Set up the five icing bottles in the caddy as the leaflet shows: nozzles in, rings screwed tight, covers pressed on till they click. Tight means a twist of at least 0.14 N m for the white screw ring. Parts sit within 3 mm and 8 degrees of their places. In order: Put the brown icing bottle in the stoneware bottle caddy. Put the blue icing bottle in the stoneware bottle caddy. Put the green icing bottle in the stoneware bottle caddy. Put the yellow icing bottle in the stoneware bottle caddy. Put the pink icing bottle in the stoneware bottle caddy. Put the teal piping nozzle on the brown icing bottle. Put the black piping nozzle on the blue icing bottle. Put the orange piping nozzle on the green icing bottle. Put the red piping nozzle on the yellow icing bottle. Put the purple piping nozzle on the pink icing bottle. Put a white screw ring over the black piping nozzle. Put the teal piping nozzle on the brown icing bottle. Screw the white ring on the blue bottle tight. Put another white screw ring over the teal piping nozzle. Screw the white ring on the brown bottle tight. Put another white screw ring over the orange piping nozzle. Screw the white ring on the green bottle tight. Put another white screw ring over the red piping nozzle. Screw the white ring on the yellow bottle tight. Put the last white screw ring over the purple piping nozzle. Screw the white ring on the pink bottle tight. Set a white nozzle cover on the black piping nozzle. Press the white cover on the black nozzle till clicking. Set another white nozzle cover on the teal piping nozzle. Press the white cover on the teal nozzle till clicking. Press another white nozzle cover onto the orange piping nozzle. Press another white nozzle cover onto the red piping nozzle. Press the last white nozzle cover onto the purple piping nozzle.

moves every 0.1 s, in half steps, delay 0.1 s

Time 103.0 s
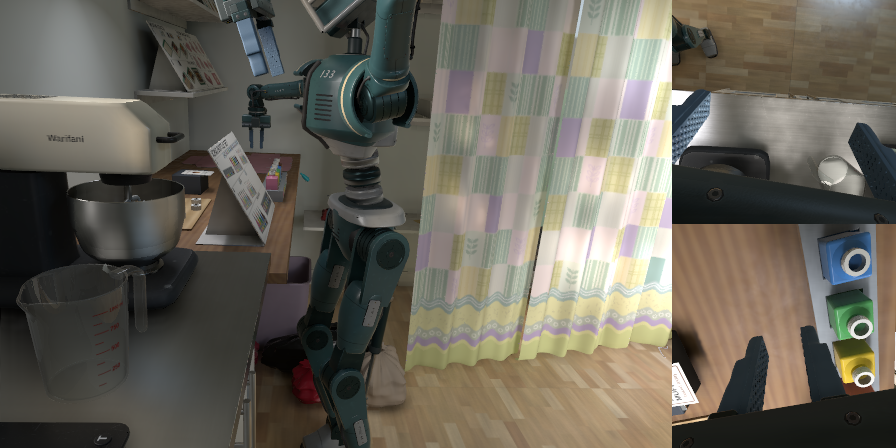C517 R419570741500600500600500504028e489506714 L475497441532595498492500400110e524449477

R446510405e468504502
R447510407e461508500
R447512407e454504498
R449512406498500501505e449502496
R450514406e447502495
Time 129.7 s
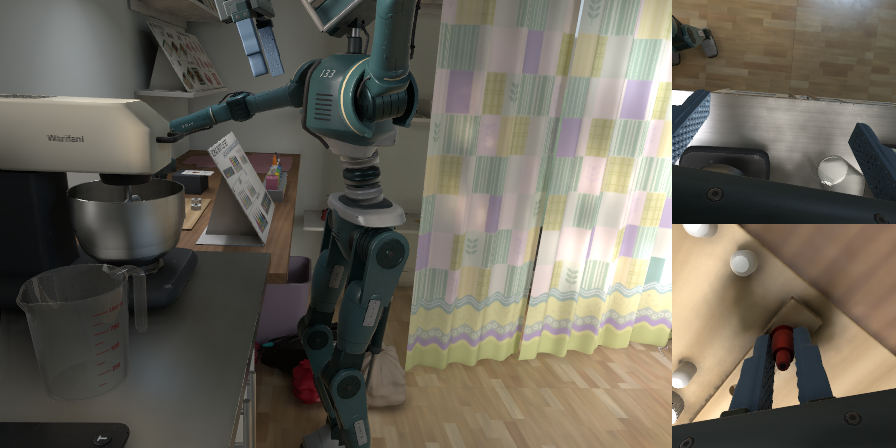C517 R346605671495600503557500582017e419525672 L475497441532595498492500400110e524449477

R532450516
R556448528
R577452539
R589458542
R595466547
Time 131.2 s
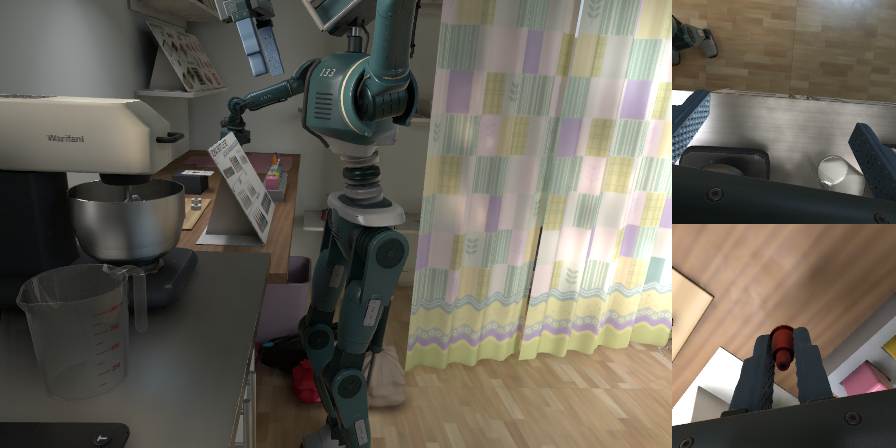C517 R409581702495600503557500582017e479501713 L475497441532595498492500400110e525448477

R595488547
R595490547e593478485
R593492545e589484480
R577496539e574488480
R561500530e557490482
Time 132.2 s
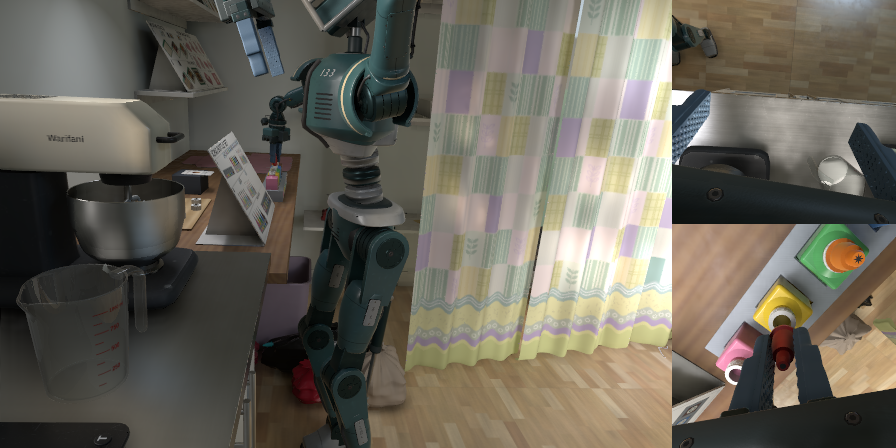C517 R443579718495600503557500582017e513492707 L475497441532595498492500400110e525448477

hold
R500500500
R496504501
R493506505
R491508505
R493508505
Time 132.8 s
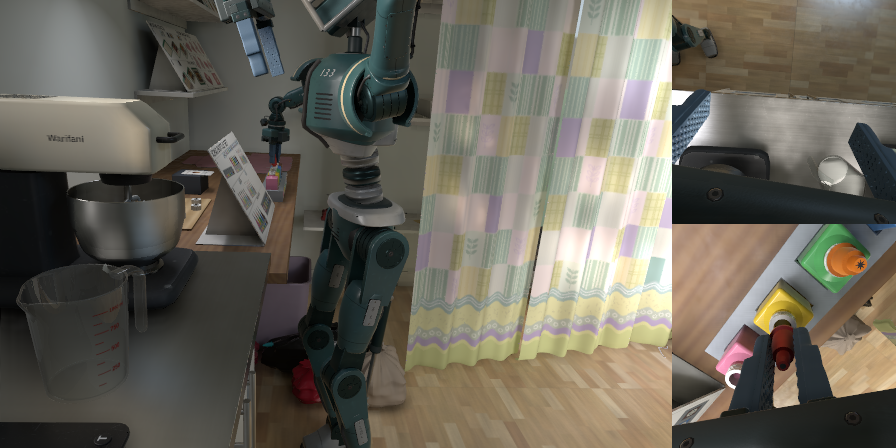C517 R442580718495600503557500582017e512492708 L475497441532595498492500400110e525448477

R496506501
R500506500
R500510500
R500512500
R500510500
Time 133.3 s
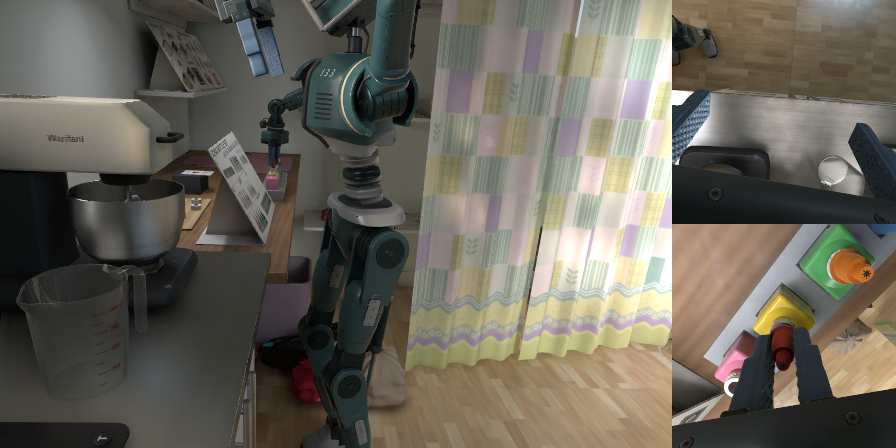C517 R441582719495600503557500582017e510493709 L475497441532595498492500400110e525448477

R500506500
R500504500
R500504500
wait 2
R498502501498500501510
R498498501
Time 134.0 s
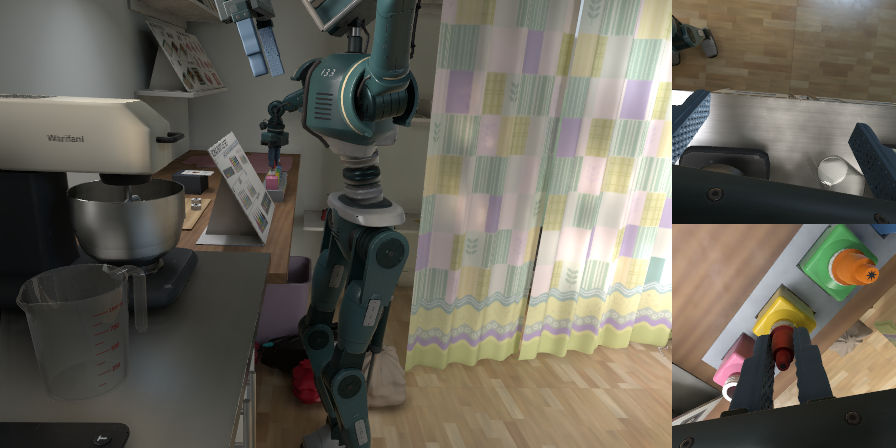C517 R441583719495600504557500582017e510493709 L475497441532595498492500400110e525448477

R498484501
R500464500
R497450499e519490493
R490448495500498500500
R466462483500496500500
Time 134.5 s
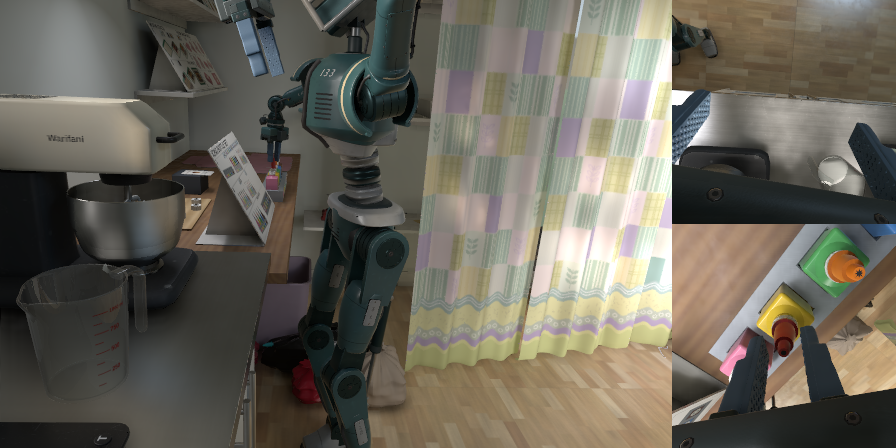C517 R441577719495600503557501582027e512492708 L475497441532595498492500400110e525448477

R440482472499494498500
R420496460499494498500e425516523
R411504453499492498500e416522522
R407508448500492500500e410520518
R410510445500492500500e408522512
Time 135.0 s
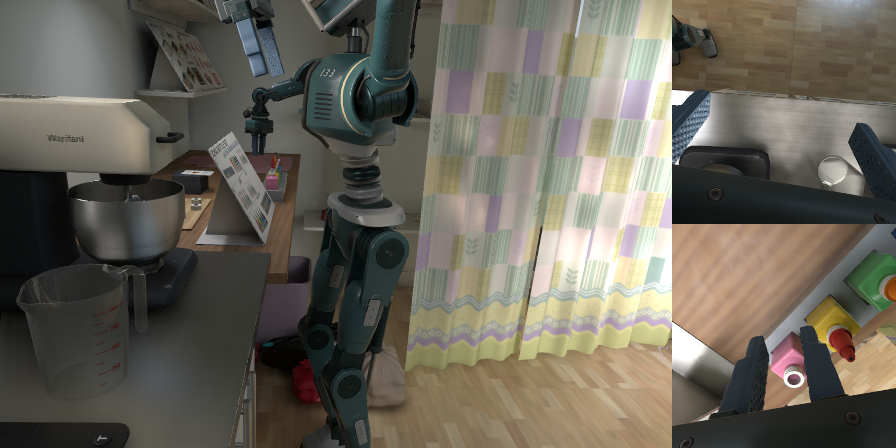C517 R425572711495600502553501585027e498494712 L475497441532595498492500400110e525448477

R414512443500492500500e408526506
R415514441500490500505e408528499
R418516438500490500500e405528492
R418516433499492498500e407530487
R421518430499492498500
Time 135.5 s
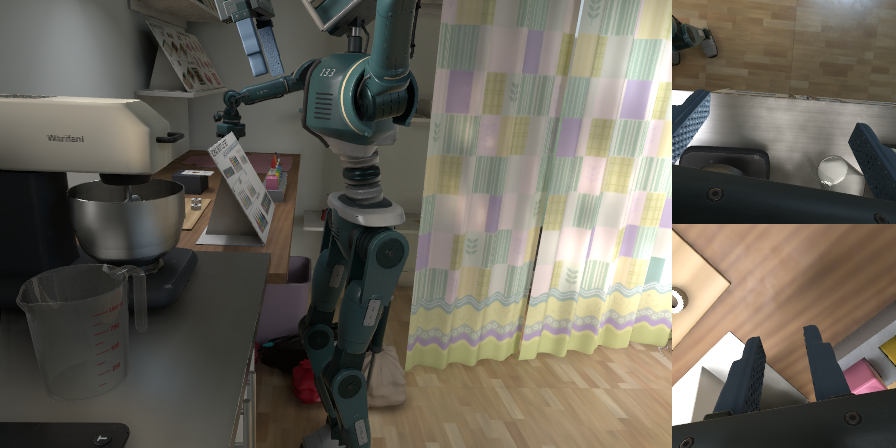C517 R401575696496600502545500589032e474500713 L475497441532595498492500400110e525448477

R425518428500492500500
R429518427500490500500
R430518424500490500500
R433520421500492500500
R434520418500492500500
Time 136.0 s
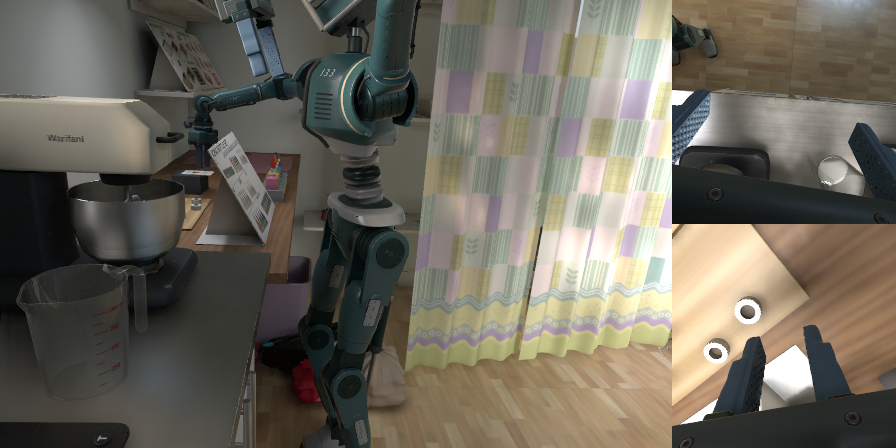C517 R381580677498600501538500592032e450509705 L475497441532595498492500400110e525448477

R440518416500492500500
R443520415500492500500
R444520412498490501500
R446520411498490501500e436518430
R450520410500492500500e441512426
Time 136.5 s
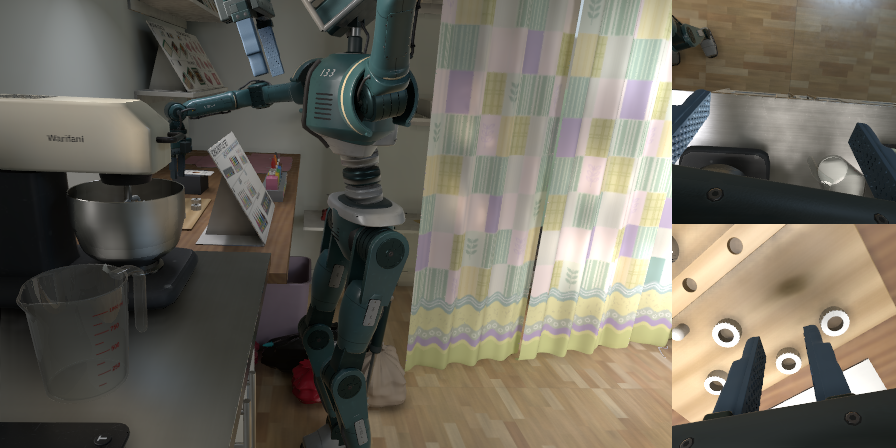C517 R365586655499600500531500595032e430516690 L475497441532595498492500400110e525448477

R454520409500492500500e445518420
R458520409500492500500e454520419
R464520413500492500500
R470516424500494500500
R476512438500494500500
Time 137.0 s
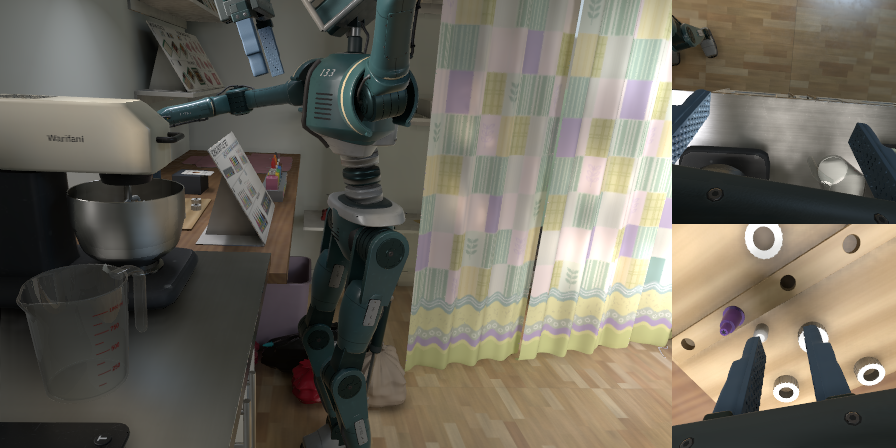C517 R353591631500600500524500597032e416521669 L475497441532595498492500400110e525448477

R484508459
R492506473
R496504489
R499502496
hold
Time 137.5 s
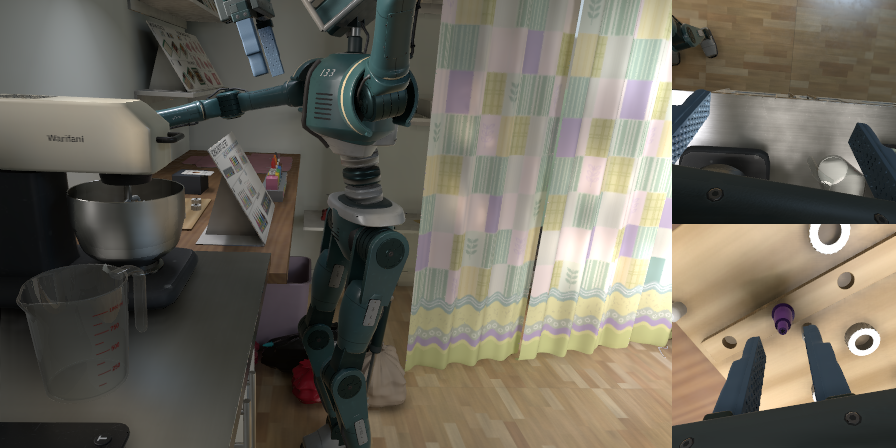C517 R350593621500600500521500598032e413523658 L475497441532595498492500400110e525448477

hold
hold
Re498488501
Re492474497
Re492466497
Re494468496
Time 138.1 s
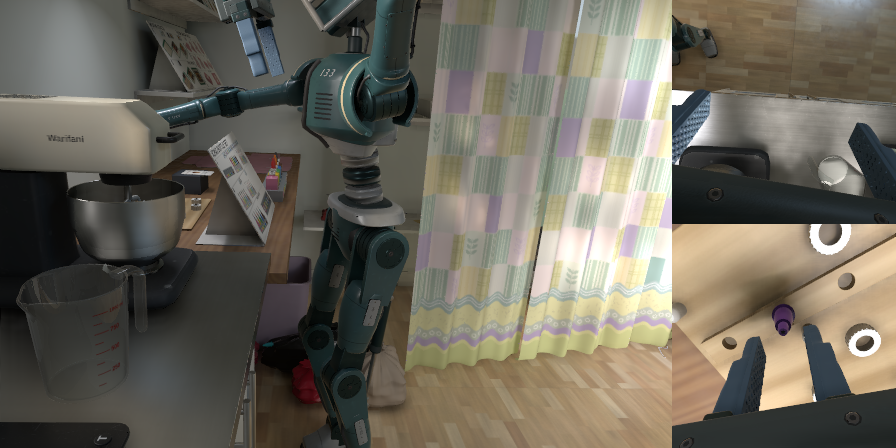C517 R350593621500600500521500598032e412520658 L475497441532595498492500400110e525448477

Re493470492
R500500500e494466490
Re492466486
Re495468487
Re495474487
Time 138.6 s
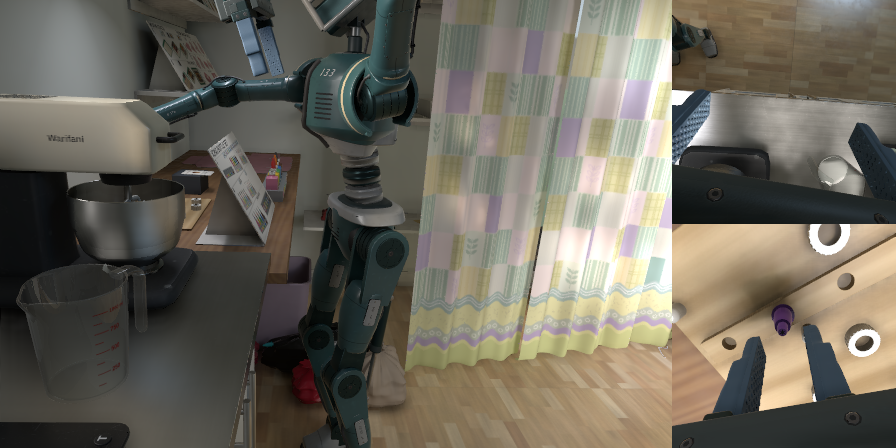C517 R349593620499600500521500598032e410511656 L475497441532595498492500400110e525448477

R501500502e494470485
Re496474480
Re499482487
hold
hold
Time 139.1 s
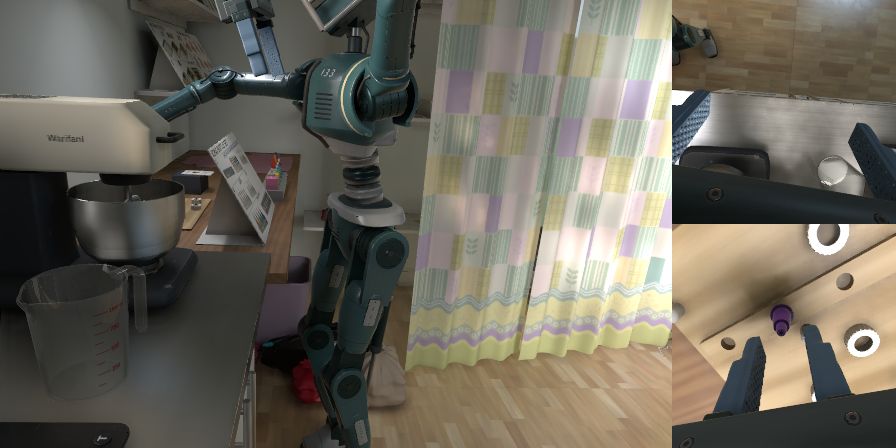C517 R349593621499600500521501598032e409505653 L475497441532595498492500400110e524448477

hold
hold
R500516500
R499532498499500498500e500534494 Le500498500
R499548496e500544489
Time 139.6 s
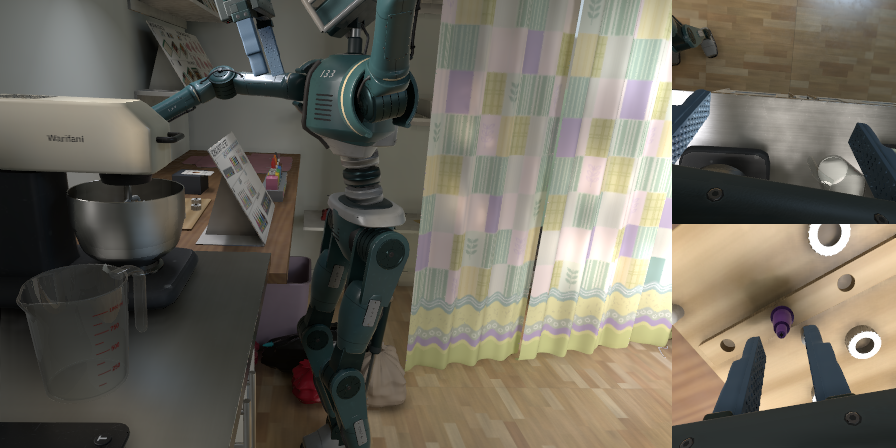C517 R349595621499600500521500598032e409505652 L475497441532595498492500400110e524449477

R499554498
R499544498
R500528500
R500514500
hold
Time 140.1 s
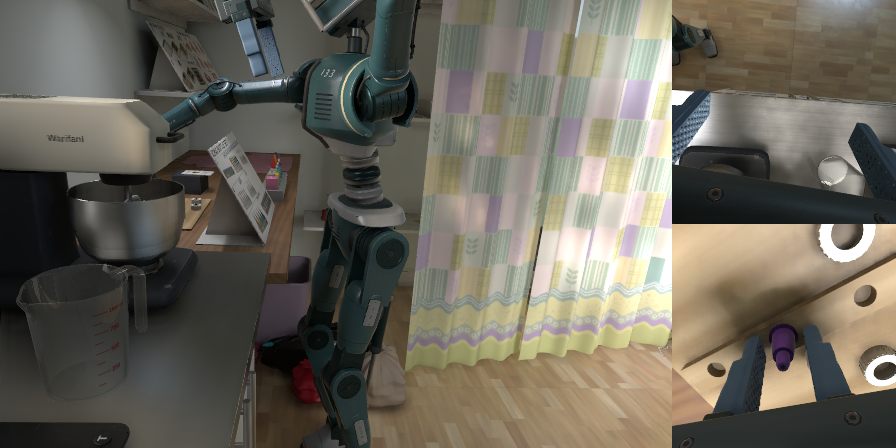C517 R349606620500600499521501598032e409515649 L475497441532595498492500400110e524448477

hold
R500500500500500500477
R500500500
hold
hold
hold
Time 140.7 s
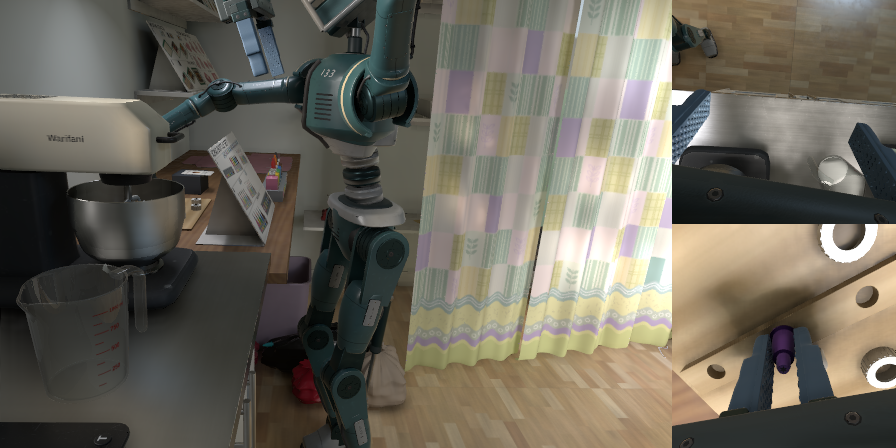C517 R349606620500600499521501598018e409515649 L475497441532595498492500400110e524448477

hold
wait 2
R501484502
R501466508502500499500
R506456532e509472546
R514456559e514474570
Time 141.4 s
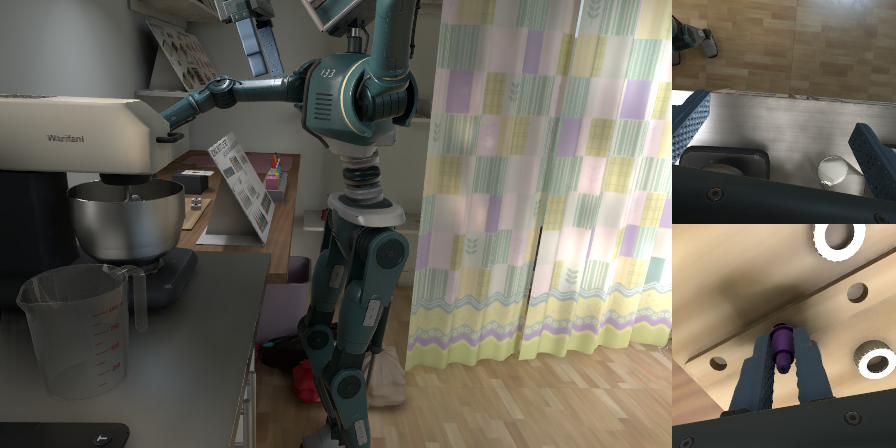C517 R349601621500600500521500598017e409512650 L475497441532595498492500400110e524448477

R519460581
R525466591
R531470595
R534472594e545488588
R540476596
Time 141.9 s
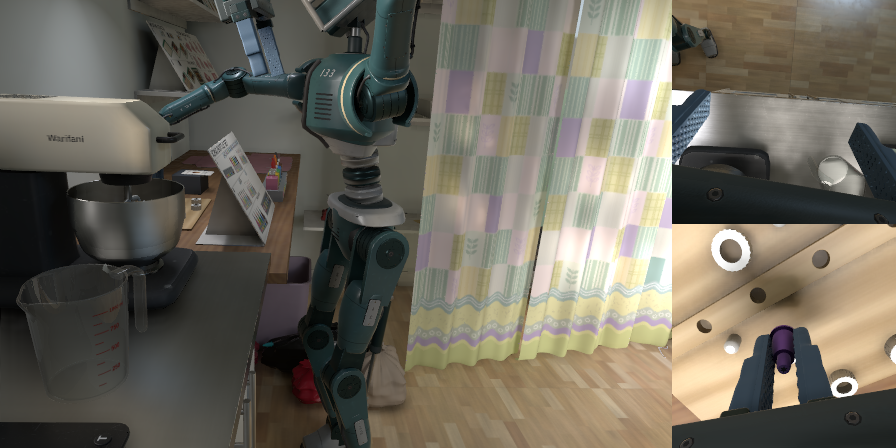C517 R356592643500600500521500598017e416505671 L475497441532595498492500400110e524448477

R543478595
R549478588
R555478586
R560482584
R565484580
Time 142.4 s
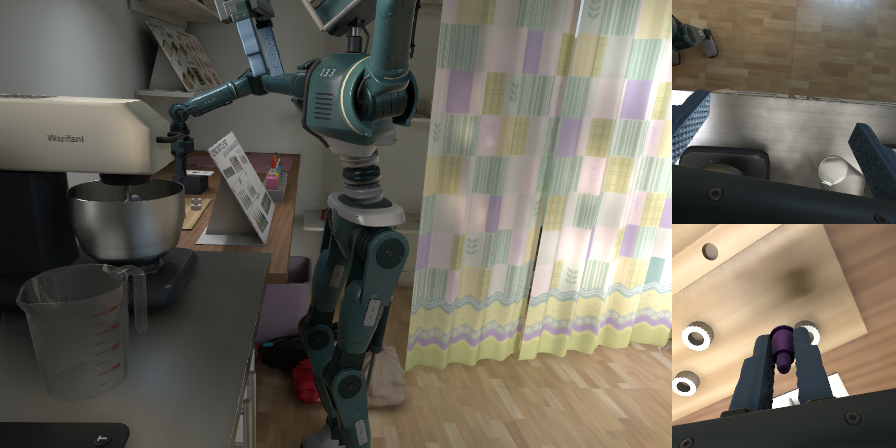C517 R369586667500600500521500598017e432503692 L475497441532595498492500400110e524448477

R572482575
R577482571
R580484563
R584486557
R587488552e607538531
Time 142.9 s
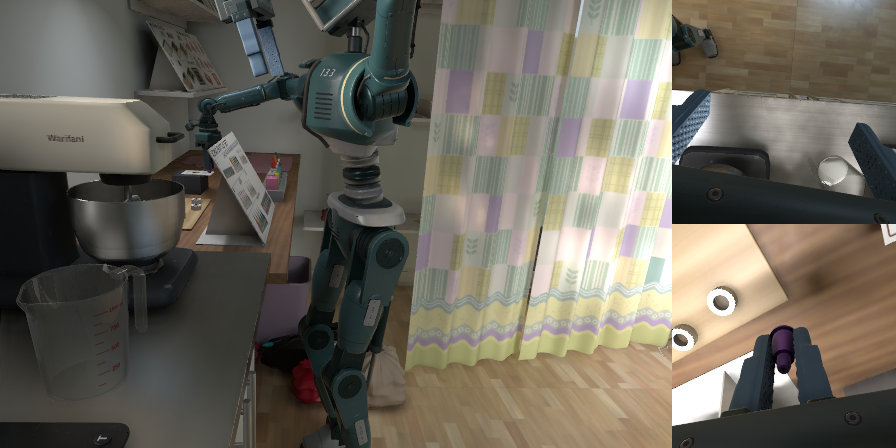C517 R389581686500600500521500598017e455508708 L475497441532595498492500400110e524448477

R592488548e610538524
R595490540e611534515
R599490534e610522507
R601492529e611522498
R599492524e608516490
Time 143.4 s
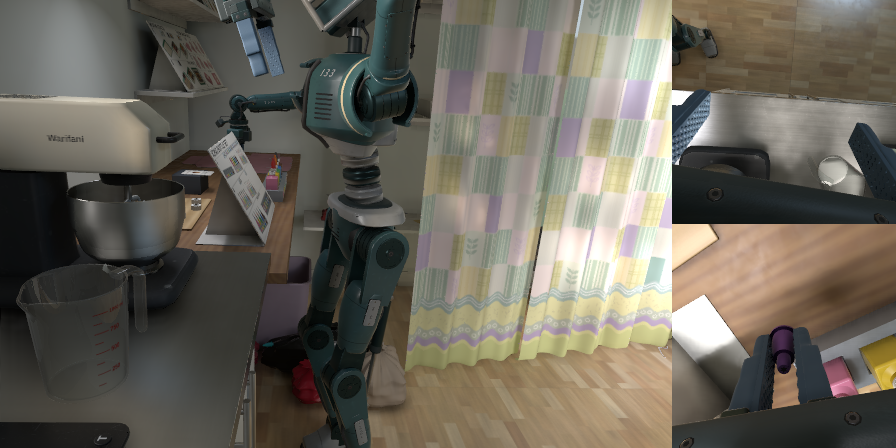C517 R415578697500600500521500598017e484517713 L475497441532595498492500400110e524448477

R597496518e603510484
R596498514e603504477
R581500509e585504476
R564500505
R544504502
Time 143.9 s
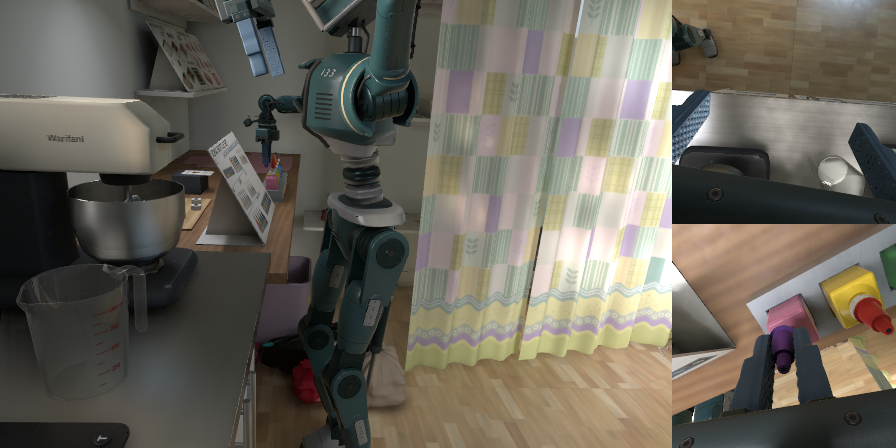C517 R438578701501600500521500598017e511519708 L475497441532595498492500400110e524448477

R527506502498500501500
R513506501
R504502500
hold
hold
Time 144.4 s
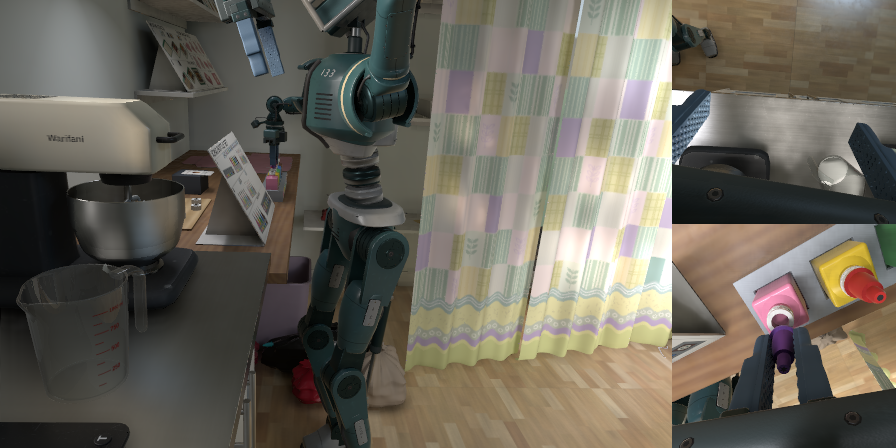C517 R444578701500600499521501598017e518519705 L475497441532595498492500400110e524448477

hold
hold
R496504500
R492506501
R492508501
R494508500
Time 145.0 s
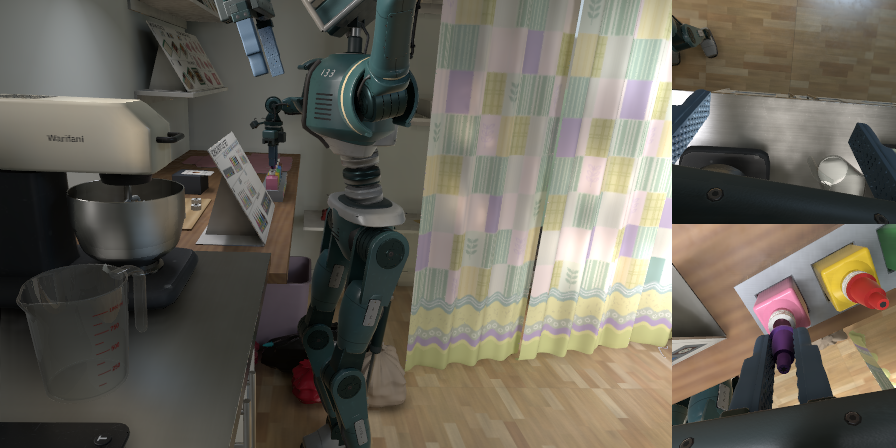C517 R443579701500600499521500598017e517519706 L475497441532595498492500400110e524448477

R497510499
R499512498
R500512500
R500512500e499490503
R500510500e495484504
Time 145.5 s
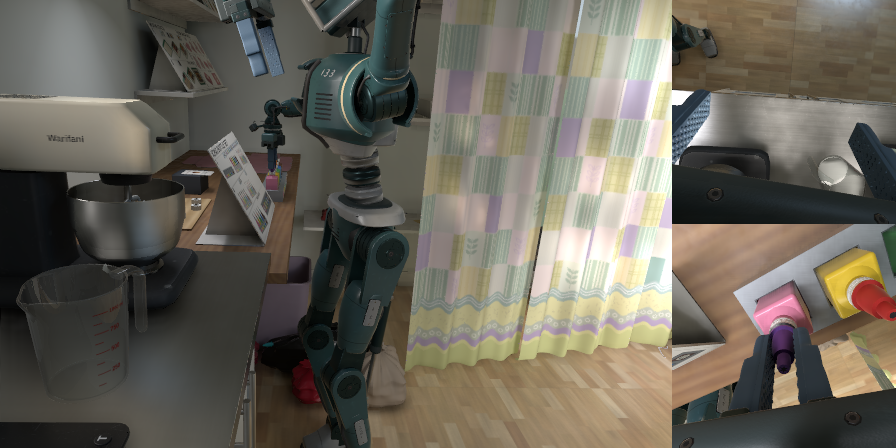C517 R442582701500600499521501598017e516519706 L475497441532595498492500400110e524448477

R500506500e495484504
R500504500e499488503
R500504500
hold
hold
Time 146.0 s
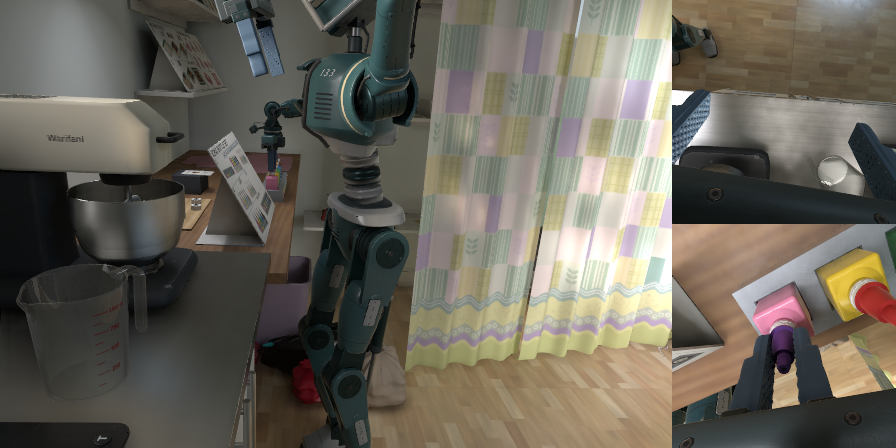C517 R442583701500600500521500598017e516516707 L475497441532595498492500400110e524448477

R500502500500500500510
R500498500
R500482500
R498462501500498500500
R491454499500490500500
R478458500500480500500e479498508
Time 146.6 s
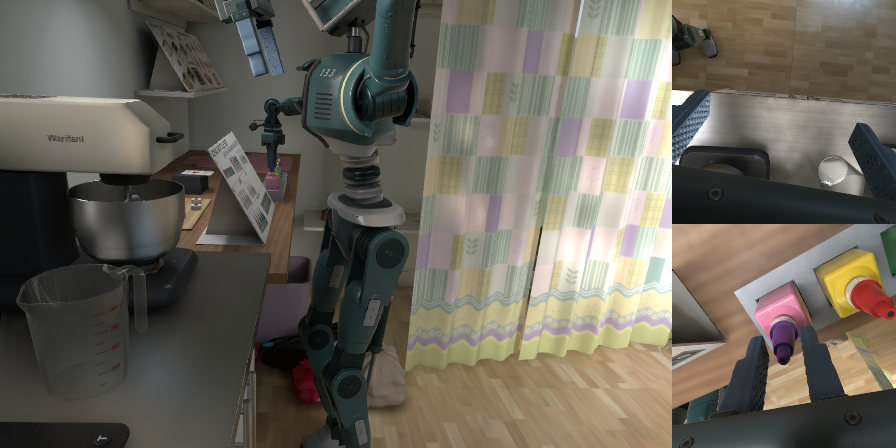C517 R442580701500600500521500598027e516515707 L475497441532595498492500400110e524448477

R459478499500462500500e459498516
R440496495500444500500e438494522
R431510493500432500500e425492523
R430516491500430500520e421498518
R430520486501430502500e422496513
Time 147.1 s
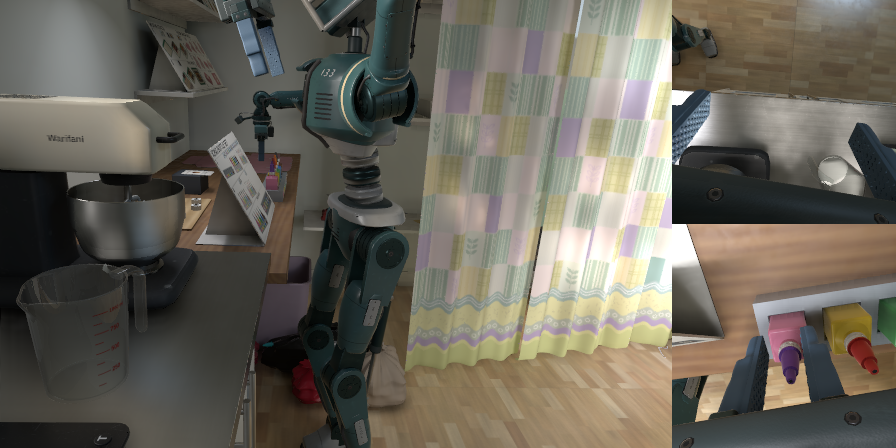C517 R430575700501600500482501598027e504513711 L475497441532595498492500400110e524448477

R433522483501428502500e426494509
R434524479501428502500e425492506
R435524476500428500500e423492502
R440526472500430500500e424492497
R441526469501430502500e424492493
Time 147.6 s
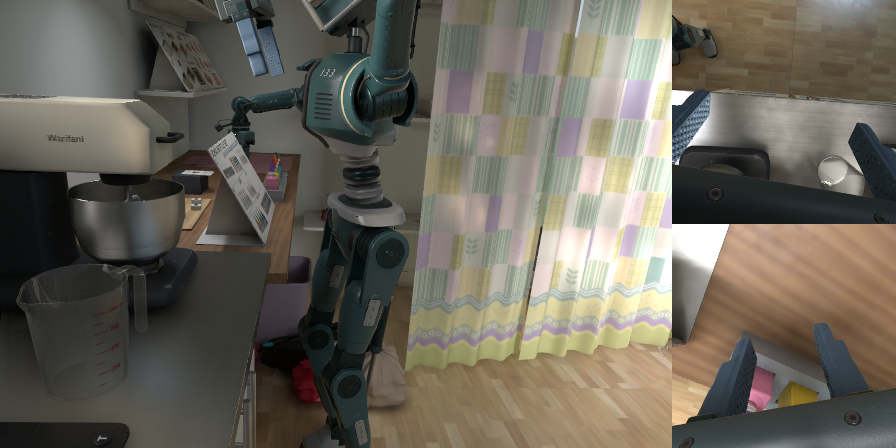C517 R412581695501600500426501567047e483511714 L475497441532595498492500400110e524448477

R442528467501428502500e427492490
R443528464499428503500
R445528459498430501500
R448530456500428500500
R450530453501428502500
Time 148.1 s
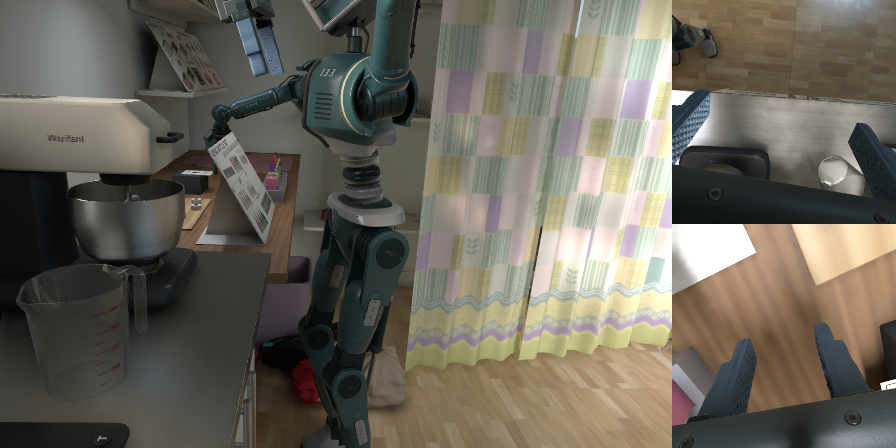C517 R397588686500600500400500508047e463509711 L475497441532595498492500400110e525448477

R453530450500430500500
R456530448500432500500
R458530448498434501500
R464526452499442503500
R471520460501452502500
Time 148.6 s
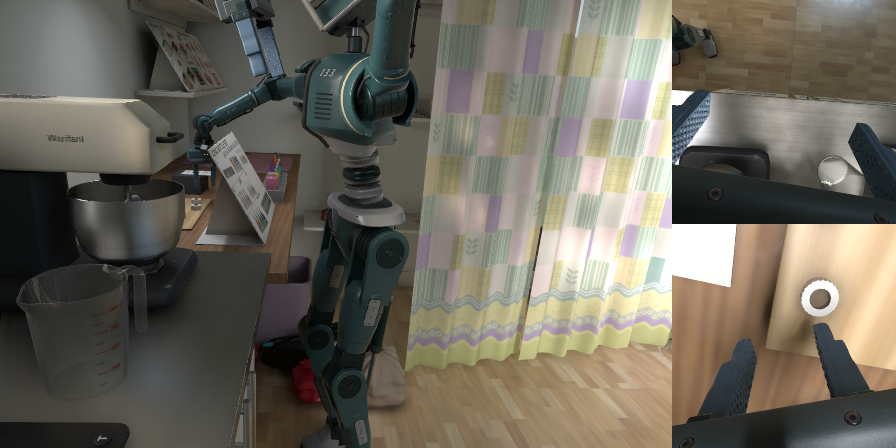C517 R384596673501600500415500447047e444508702 L475497441532595498492500400110e525448477

R480514471500466500500
R488508481500480500500
R495504491500490500500
hold
hold
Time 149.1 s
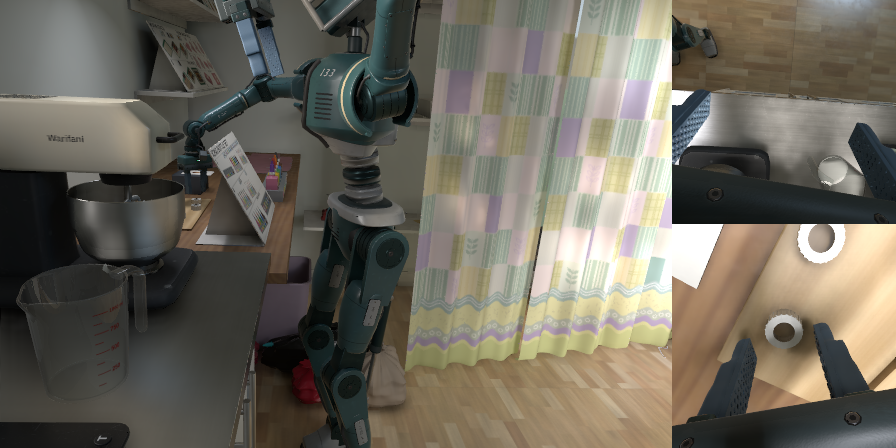C517 R379600666500600500433500426047e437509697 L475497441532595498492500400110e525448477

hold
Re499488498
Re492482497
Re491476493 Le500500500
Re491474493
R501500502e490478491 Le501502502
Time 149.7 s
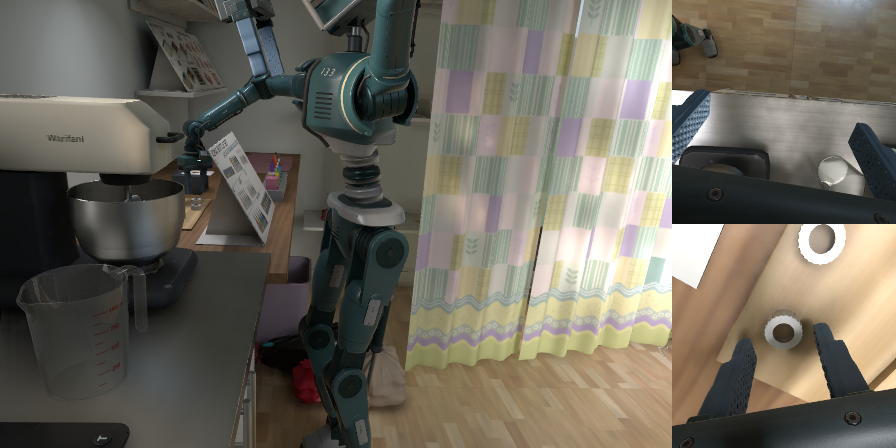C517 R379600666500600500433500426047e436506696 L475497441532595498492500400110e525448477

Re486472486
Re489472487
hold
hold
hold
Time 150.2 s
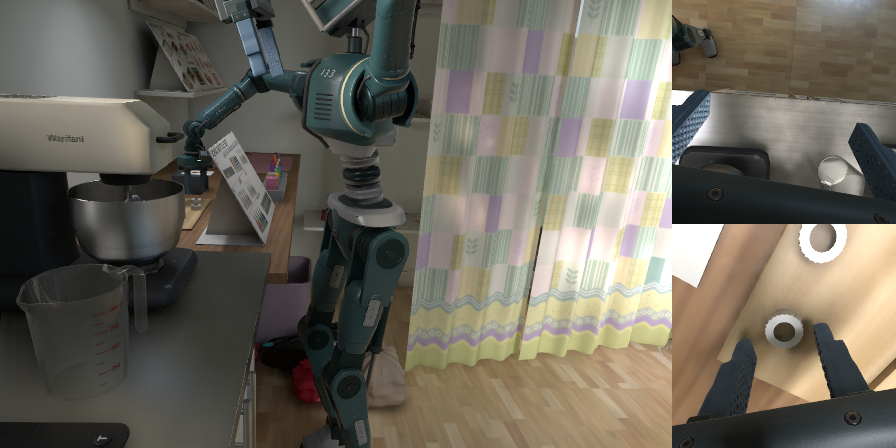C517 R379600666500600500433500426047e433501694 L475497441532595498492500400110e524448477

hold
hold
R499512503
R499524503
R497534503
R497538503e492524495
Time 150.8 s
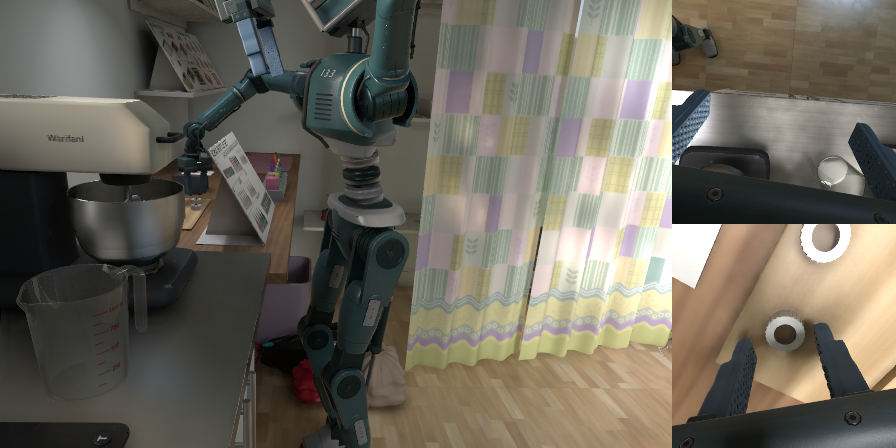C517 R379602667500600500433500426047e432501693 L475497441532595498492500400110e524448477

R498532501e497524499
R501522502e497516499
R498510501
hold
hold
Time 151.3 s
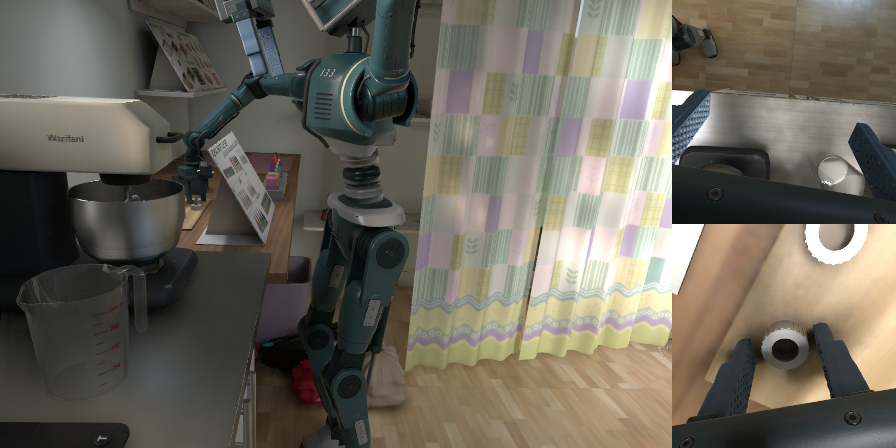C517 R379609667501600500433500426047e431506691 L475497441532595498492500400110e524448477

R500500500498500501475
hold
hold
hold
hold
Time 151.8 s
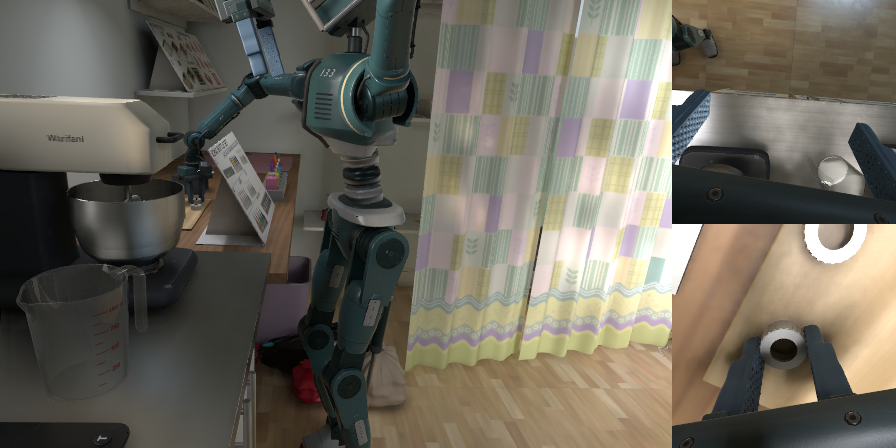C517 R379609667500600499433500426033e431506692 L475497441532595498492500400110e524448477

hold
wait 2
R502484506502502499500
R503466514e527502526 Le500500500
R508452538500504500500e551508542
R515446565500508500500e568512553 Le500502500
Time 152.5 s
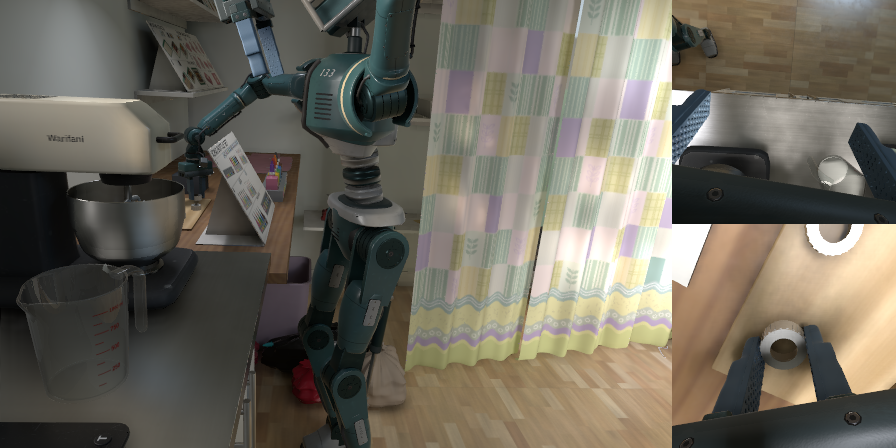C517 R379605669500600500432500426033e433506694 L475497441532595498492500400110e524448477

R517444582500510500500
R522448590500512500500
R525452591500512500500
R529456592500512500500
R531458591502512499500
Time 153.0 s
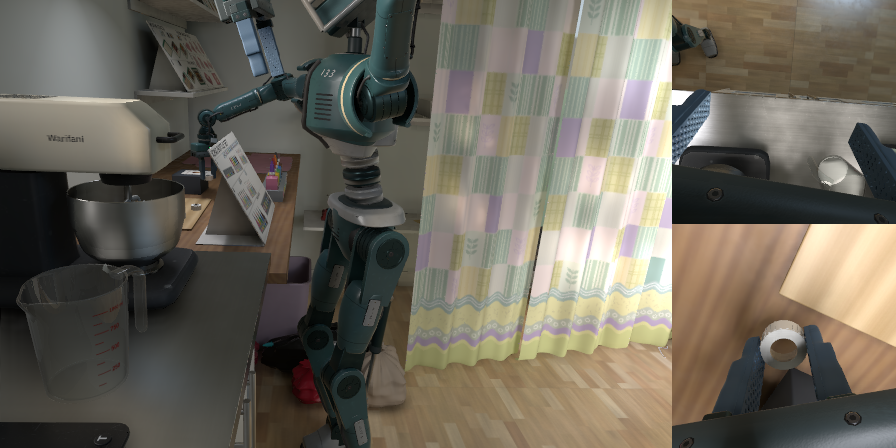C517 R385591691500600499425500433033e452508706 L475497441532595498492500400110e524448477

R534460592502512499500
R536462593502512499500
R538464592500512500500
R542466591500512500500
R546466590500514500500
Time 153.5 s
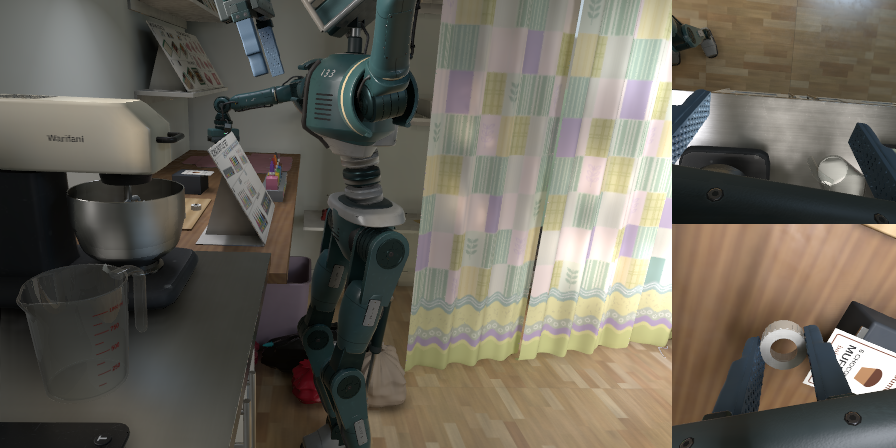C517 R395581716500600499419500442033e467511712 L475497441532595498492500400110e524448477

R549468588502514499500
R551470587502512499500e538512504
R553472587500512500500
R556474583500512500500
R560476584502514499500
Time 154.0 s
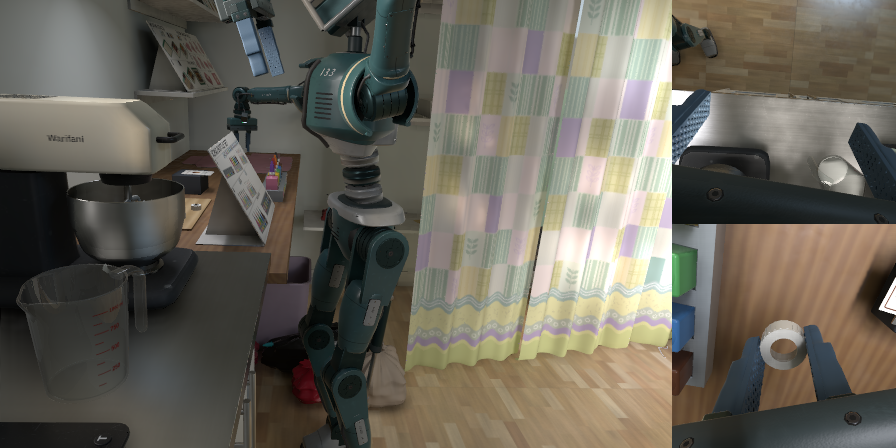C517 R409573738499600499412499452033e479513713 L475497441532595498492500400110e525448477

R562478583502514499500e524504501
R566482582502512499500e523506499
R567488579500512500500
R568494576500512500500
R566500571502512499500
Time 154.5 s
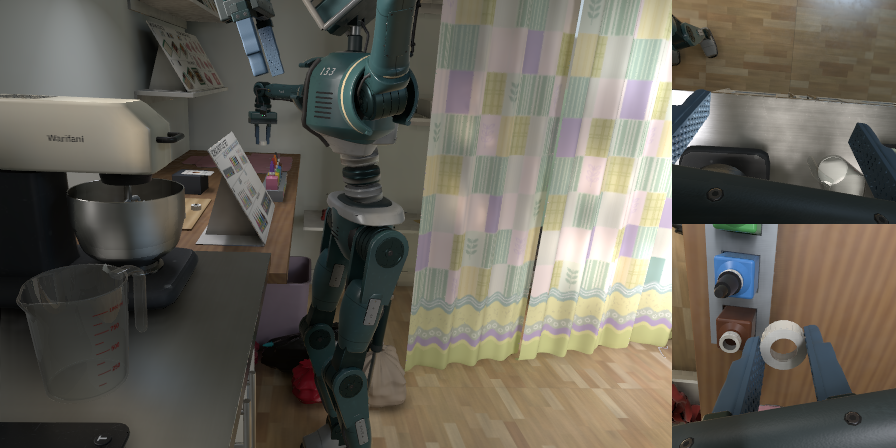C517 R427568759500600499407499463033e485513713 L475497441532595498492500400110e525447477

R555510558502510499500
R545520543502508499500
R525524525e498512501
R511522511500502500500
R503512503
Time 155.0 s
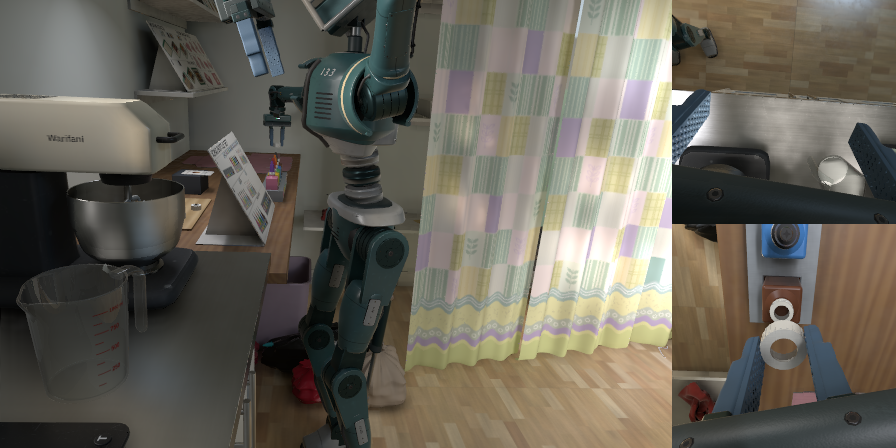C517 R438571771500600500405500469033e486513713 L475497441532595498492500400110e525448477

R500504500
hold
hold
R500484494502498499500
R502470482502494499500
R503472458500482500500
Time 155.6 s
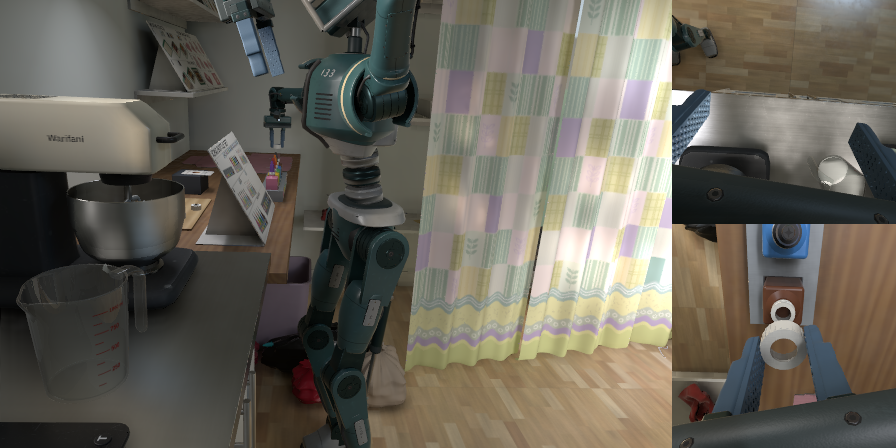C517 R438572771500600500405500469033e487514713 L475497441532595498492500400110e524448477

R502486435498472501500
R502506428497470499500e551510493
R502520439497474499500e541516490
R499524460498482501500
R500520478500490500500
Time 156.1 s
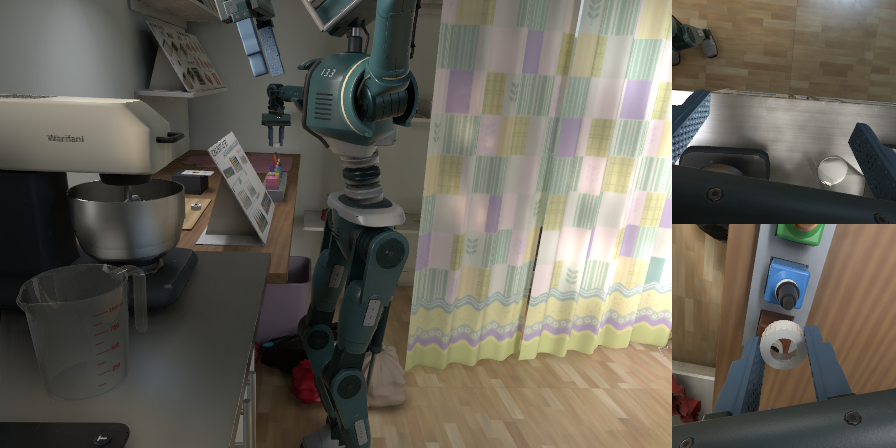C517 R439570756500600500414500450033e499515712 L475497441532595498492500400110e524448477

R501514491
R499506498
hold
hold
R502508495
